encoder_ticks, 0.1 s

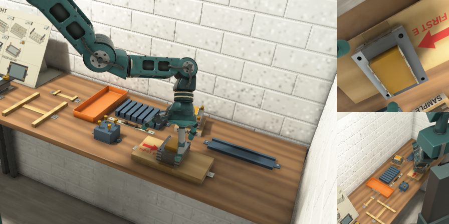R joints 24 31 55 -37 -93 -87, 458 -235 83, -4 8 -100, 48 88 5, 148, tips 0 -70 152, 96 55 136, -62 36 152. Torso joints 811. Base. Camera -199 -975 794, 55 66 -52, 80 -59 9
2327,2396,2679,1632,995,1057,148,0,-70,152,96,55,136,-62,36,152,811,0,0,2048

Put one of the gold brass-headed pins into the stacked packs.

2321,2377,2738,1630,966,1028,126,0,-68,152,66,38,152,-55,32,152,811,0,0,2048
